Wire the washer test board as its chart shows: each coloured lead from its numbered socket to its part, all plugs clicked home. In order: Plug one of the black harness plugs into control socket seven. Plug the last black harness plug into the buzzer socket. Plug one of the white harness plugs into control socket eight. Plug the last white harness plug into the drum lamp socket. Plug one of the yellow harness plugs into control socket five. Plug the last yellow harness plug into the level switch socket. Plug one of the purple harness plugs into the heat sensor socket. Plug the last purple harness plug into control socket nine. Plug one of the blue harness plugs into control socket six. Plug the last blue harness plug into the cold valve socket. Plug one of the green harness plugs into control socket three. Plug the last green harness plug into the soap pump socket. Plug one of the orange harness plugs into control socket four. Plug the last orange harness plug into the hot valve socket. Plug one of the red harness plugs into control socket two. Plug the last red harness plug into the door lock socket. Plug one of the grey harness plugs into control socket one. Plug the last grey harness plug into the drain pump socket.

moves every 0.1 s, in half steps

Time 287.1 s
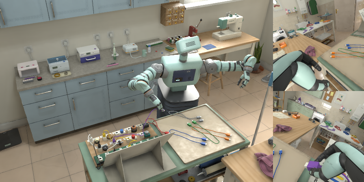C533 R531760592537593508542491410005t512526605i513551606m506538553e487760670 L683769671451587492484500599016t512480605i513441605m505463562e722773755

R458486502479464524500t503522492i504478490
R458490502476464520500i504479491
R458494502474464520500
R458496502474462520500
R458498502473462517500t502519493i503482493
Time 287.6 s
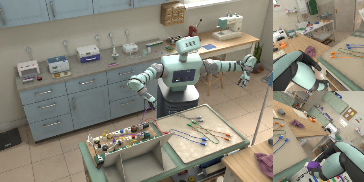C533 R520758592519598497570485430005t512526605i513551606m506538553e489758669 L683769671451587492484500599016t512480605i513441605m505463562e722773755

R457498504472462514500t502517494i503484494
R457498504471462512500t502511497i502490497m500500499
R457498504472462510500
R459498504473462508500
R464498502474466504500t501511497
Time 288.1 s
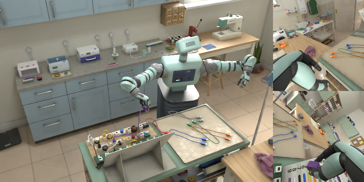C533 R507758591513596474593479470006t513526605i514551606m506538552e489756669 L683769671451587492484500599016t512480605i513441605m505463562e722773755

R472498504479474504500t501513496i502487495
R481498505484480502500t501512496i501488496
R490498504t501511497i501489497
R498496504497498501500
hold
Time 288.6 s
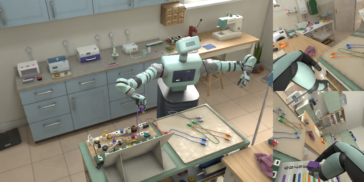C533 R502758591517592465597478487006t513526605i513551606m506538552e491754668 L683769671451587492484500599016t512480605i513441605m505463562e722773755

hold
hold
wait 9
B499496502
B497490505
B496483507
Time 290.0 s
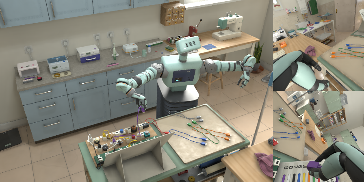C533 R503758590516592465597478488006t512526605i513551606m506538552e489754668 L682769672450586492484500599016t512480605i513441605m505463562e720773757

R491500507 B494477510
B493471513
B492465515
B490459518
B489454521
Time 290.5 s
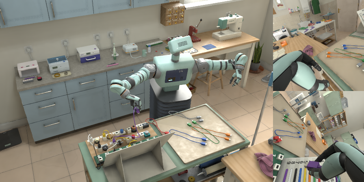C533 R493758588518592466597478493006t512526605i513551606m506538552e476755664 L669769679451586489478500598016t512480605i513441605m505463562e702773765

B488450522
B487445524
B486441526
B486438527
B485436528
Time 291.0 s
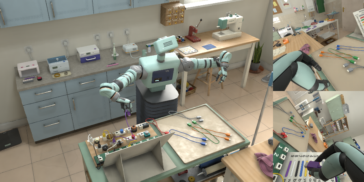C533 R480758582521592468598478501006t512526605i513551606m506538552e454755656 L647769688452587485470500595016t512480605i513441605m505463562e670773778

B485433530
B484431530
R496498502 B484431530
B484430531
B484430531
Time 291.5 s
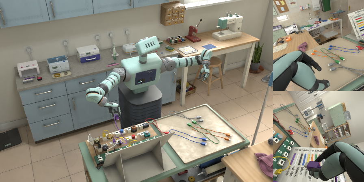C533 R461758572525592471597478514006t512526605i513551606m506538552e429754643 L613769698455587479458500591016t512480605i513441605m505463562e629773789

Rt500511497i502488496 B484431531
B485433530
B485434529
B485437527
B486440526
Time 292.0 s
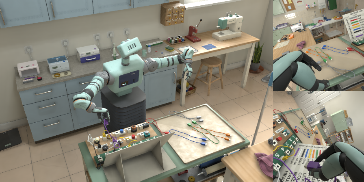C533 R446759560528592474594478525006t512526605i513551606m506538552e406754627 L583769702457587474448500586016t512480605i513441605m505463562e588773795

B487444525
B488448523
B489453521
B490458519
B491464516
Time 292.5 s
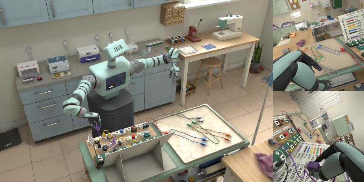C533 R435759550531592476592478533006t512526605i513551606m506538552e390754614 L559768704460587470441500581016t512480605i513441605m505463562e557773797

B493470513
B494475511
B495481508
B497488505
B499494503
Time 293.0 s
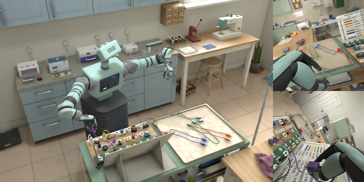C533 R430759546532592478591478536006t512526605i513551606m506538552e383755608 L549768704461587469438500579016t512480605i513441605m505463562e543773797

hold
hold
hold
hold
hold
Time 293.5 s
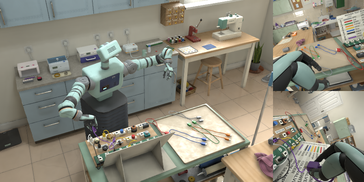C533 R431758546531592478591478536006t512526605i513551606m506538552e383755607 L549769704461587469438500578016t512480605i513441605m505463562e542773797

hold
hold
hold
hold
hold
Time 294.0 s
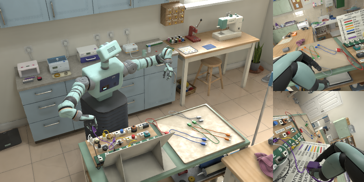C533 R431758546532592478591478536006t512526605i513551606m506538552e383755607 L549769704461587469438500578016t512480605i513441605m505463562e542773797

hold
hold
R501524502
R504554499500498500500
R505580494
R508600491500498500500
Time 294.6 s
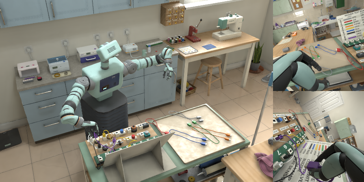C533 R432772544532592478590478537006t512526605i513551606m506538552e380763606 L549769704461587469438500578016t512480605i513441605m505463562e542773797

R508614494500498500500
R504618499
R498612501
R498602501t502512497i501489496
R500580503
